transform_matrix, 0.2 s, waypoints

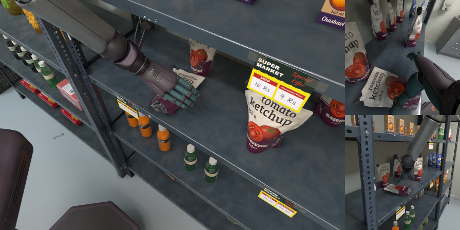R 306 -492 1004, 34 -34 -88, -72 -70 -1, 96, tips 15 -37 106, 21 130 106, 4 130 108, -12 131 104, -30 123 86. Camera -241 -441 1583, 60 -4 -80, -12 -99 -5
matrix: 0.606 -0.719 0.341 0.306 -0.636 -0.695 -0.336 -0.492 0.478 -0.013 -0.878 1.004; gripper: 0.096; thumb: 0.015 -0.037 0.106; index: 0.021 0.130 0.106; middle: 0.004 0.130 0.108; ring: -0.012 0.131 0.104; little: -0.030 0.123 0.086

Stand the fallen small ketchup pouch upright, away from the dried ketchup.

matrix: 0.624 -0.708 0.331 0.310 -0.636 -0.706 -0.311 -0.490 0.454 -0.017 -0.891 1.002; index: 0.021 0.130 0.107; middle: 0.004 0.131 0.107; little: -0.031 0.125 0.084
